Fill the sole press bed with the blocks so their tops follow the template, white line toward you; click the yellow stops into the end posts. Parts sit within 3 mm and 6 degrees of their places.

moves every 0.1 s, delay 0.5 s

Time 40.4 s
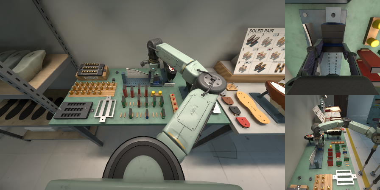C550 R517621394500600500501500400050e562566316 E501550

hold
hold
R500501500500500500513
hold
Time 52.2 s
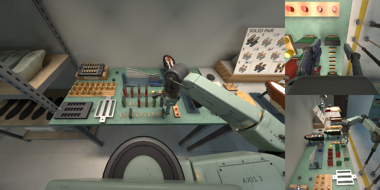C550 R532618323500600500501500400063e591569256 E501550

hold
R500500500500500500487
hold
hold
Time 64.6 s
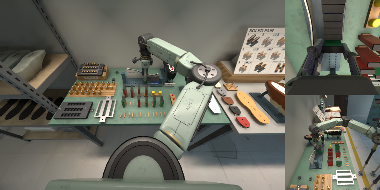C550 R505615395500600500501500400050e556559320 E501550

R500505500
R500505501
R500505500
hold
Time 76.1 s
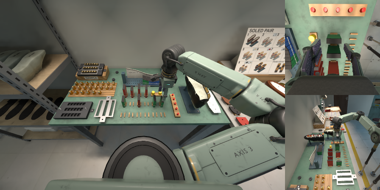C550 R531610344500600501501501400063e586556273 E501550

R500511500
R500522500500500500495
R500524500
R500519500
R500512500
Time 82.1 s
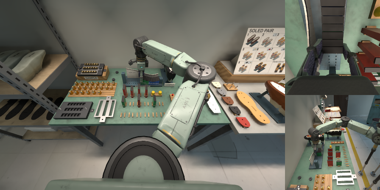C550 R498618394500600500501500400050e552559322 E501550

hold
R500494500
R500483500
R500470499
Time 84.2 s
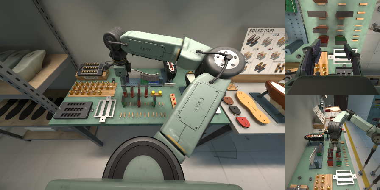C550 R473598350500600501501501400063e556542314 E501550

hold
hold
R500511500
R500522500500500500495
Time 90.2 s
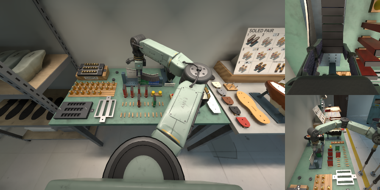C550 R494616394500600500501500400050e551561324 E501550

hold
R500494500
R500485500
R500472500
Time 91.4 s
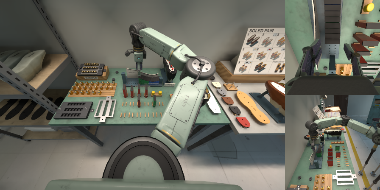C550 R494601393500600500501500400063e550554323 E501550

R522507455
R521511457e527512465
R521515458
R519520463
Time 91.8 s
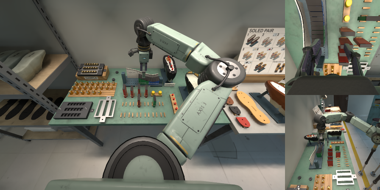C550 R503594376500600501501501400063e563550310 E501550

R514524472
R509524482
R504518491
R502510497
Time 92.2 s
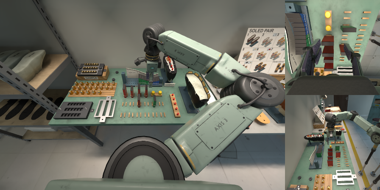C550 R512596357500600501501501400063e576552294 E501550

R500504499
hold
hold
hold
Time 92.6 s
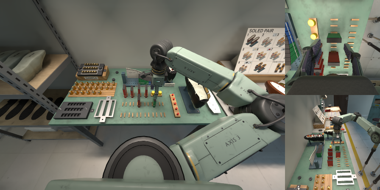C550 R519606344500600501501501400063e583559282 E501550

R500511500
R500522500500500500495
R500525500
R500519500
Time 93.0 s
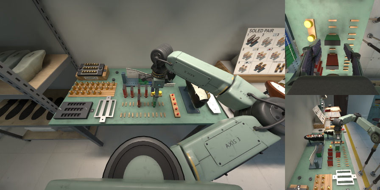C550 R519608344500600500501500400063e584560282 E501550

R500511500
R500505500
hold
hold
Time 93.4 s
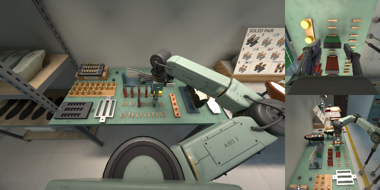C550 R519614344500600500501500400061e584562282 E501550

R500500500500500500487
hold
hold
hold
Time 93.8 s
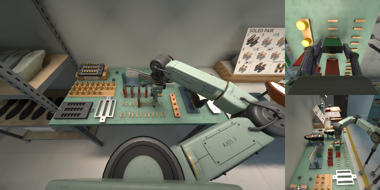C550 R519619344500600500501500400058e585565282 E501550

hold
hold
R500498500
R500488500
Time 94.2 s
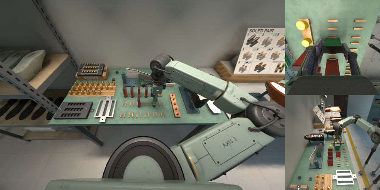C550 R519619344500600500501500400050e585565282 E501550

R500476501
R498461503
R495451508
R488454520
R482462531
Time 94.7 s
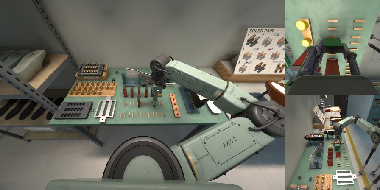C550 R519618343500600500501500400050e585565282 E501550

R477471539
R474475544
R473480545
R473485545
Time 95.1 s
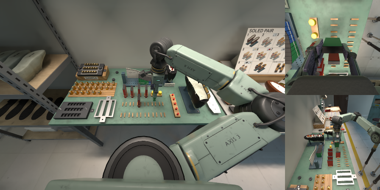C550 R517600346500600500501500400050e583557284 E501550

R472488547
R471492548
R472499547
R474509544
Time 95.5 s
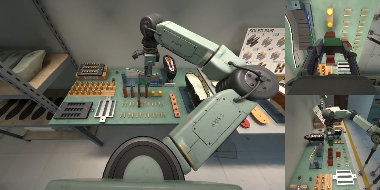C550 R508589361500600499501499400050e571548300 E501550

R483529530
R494545513
R500549504
R501542500
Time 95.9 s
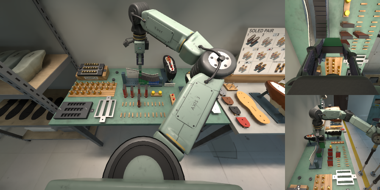C550 R496583381500600499501499400050e554545316 E501550

R500528499
R501517499
R500508500
hold
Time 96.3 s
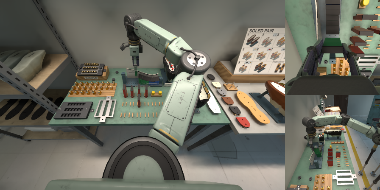C550 R488594394500600499501499400050e544550325 E501550

hold
hold
hold
R502502500
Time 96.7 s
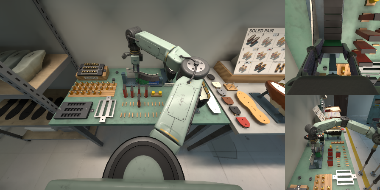C550 R488608394500600500501500400050e546556326 E501550

R504505500
R504507500
R502507500
R501506499
R501505499
R501505500
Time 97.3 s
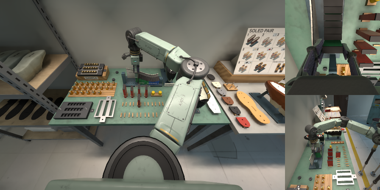C550 R488609394500600500501500400050e547557326 E501550

R500506500
R500506500
R500505500
hold
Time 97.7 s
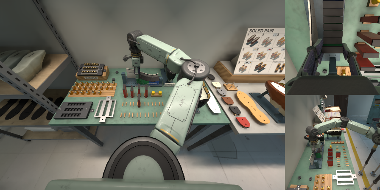C550 R490612394500600500501500400050e548558325 E501550

hold
R500500500500500500513
hold
hold
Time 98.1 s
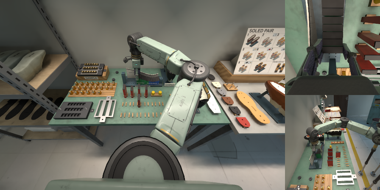C550 R490614394500600500501500400050e548560325 E501550

hold
R500499500
R500491500
R500480500
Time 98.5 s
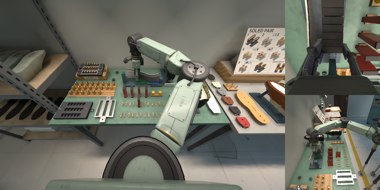C550 R490615394500600500501500400051e548560325 E501550

R500466499
R499459497
R496462486
R492470473
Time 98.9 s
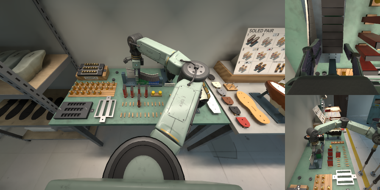C550 R490615394500600500501500400063e548560325 E501550

R490485463
R489500459
R488512458
R488519460
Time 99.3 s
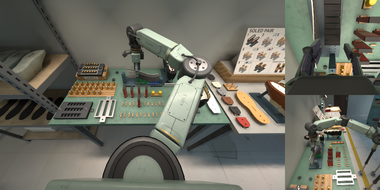C550 R490602394500600500501500400063e547554325 E501550

R491524468
R494525477
R497520487
R498513494
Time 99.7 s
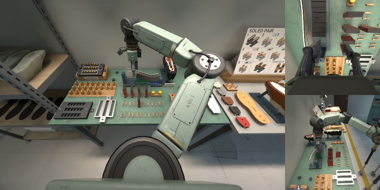C550 R486594379500600501501501400063e552549319 E501550

R499507498
hold
hold
hold
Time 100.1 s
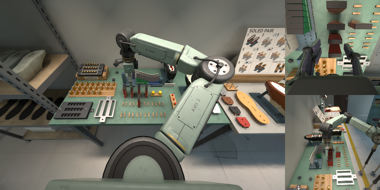C550 R482603365500600501501501400063e557551316 E501550

R500511501
R500521501500500500495
R500523500
R500518500
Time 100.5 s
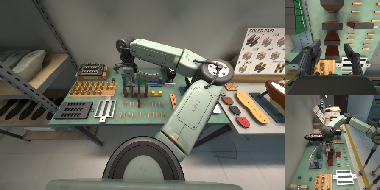C550 R481607363500600500501500400063e558553316 E501550

R500511500
R500505500
hold
hold
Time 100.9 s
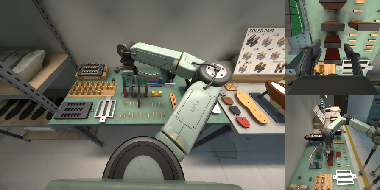C550 R481613364500600500501500400061e558555317 E501550

R500500500500500500487
hold
hold
hold
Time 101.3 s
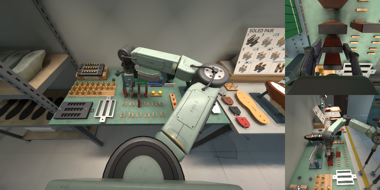C550 R481617364500600500501500400058e559557317 E501550

hold
hold
R500494500
R500485501
R501473505
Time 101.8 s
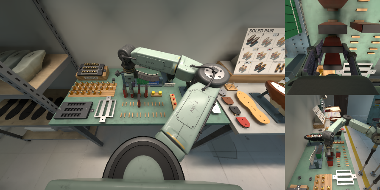C550 R481617364500600500501500400050e559557317 E501550

R501462512
R502459520
R502460527
R503465532
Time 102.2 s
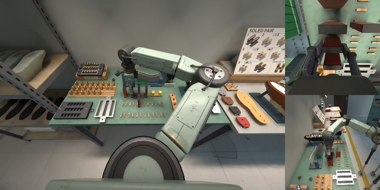C550 R481616364500600500501500400050e559557317 E501550

R503469536
R504475540
R505484543
R504503535
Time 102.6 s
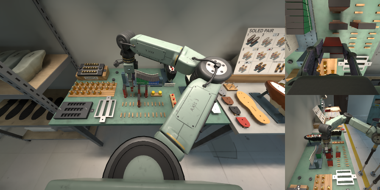C550 R482602369500600500501500400050e556551317 E501550

R502527520
R501540507
R501540501
R500530500
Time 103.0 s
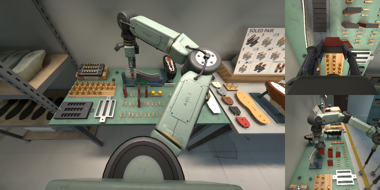C550 R483588384499600499501499400050e546546322 E501550

R500520500
R500511500
hold
hold
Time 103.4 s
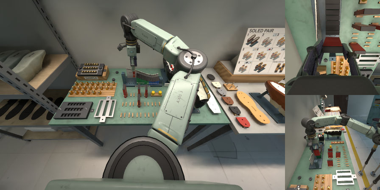C550 R484596394500600500501500400050e542551326 E501550

hold
hold
R501503499
R503506499
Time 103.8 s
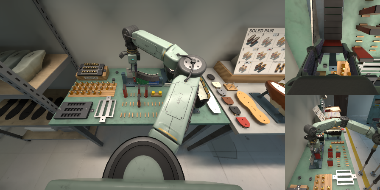C550 R484606394500600500501500400050e544555327 E501550

R503507500
R502506500
R501506499
R501506499
R501505500
R500505500
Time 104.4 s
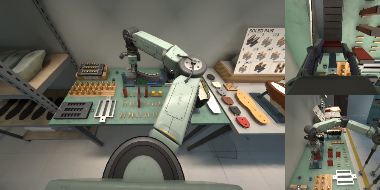C550 R485608394500600500501500400050e544556327 E501550

R500505500
R500504500
R500502500
hold
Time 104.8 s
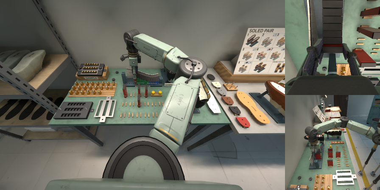C550 R486611394500600500501500400050e545557327 E501550

hold
R500500500500500500513
hold
hold
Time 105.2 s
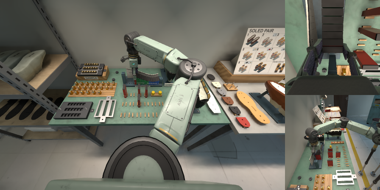C550 R486613394500600500501500400050e546559327 E501550

hold
hold
hold
R500495500
R500485500
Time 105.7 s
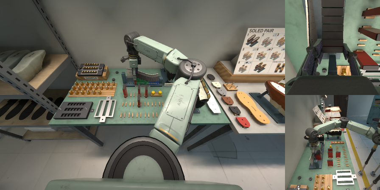C550 R486613394500600500501500400054e546559327 E501550

R500472499
R500459499
R502463488
R505478469
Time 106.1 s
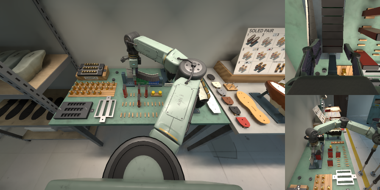C550 R486613394500600500501500400063e546559327 E501550

R508494456
R508501451
R508505450
R508507452
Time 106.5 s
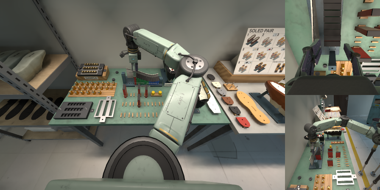C550 R486605394500600500501500400063e544553326 E501550

R508509452e526506476
R507511451
R507512456
R506513462
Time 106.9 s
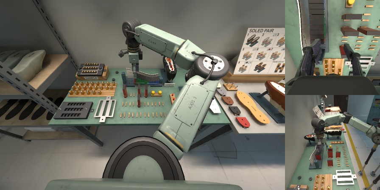C550 R488596377500600501501501400063e555549317 E501550

R504513473
R502511485
R501508492
R500504497
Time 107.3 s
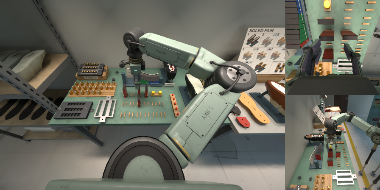C550 R492599356500600501501501400063e567550306 E501550

hold
hold
R500511500
R500521500500500500495
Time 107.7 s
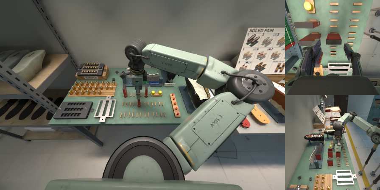C550 R494604344500600501501501400063e573552300 E501550

R500522501
R500517500
R500511500
R500505500
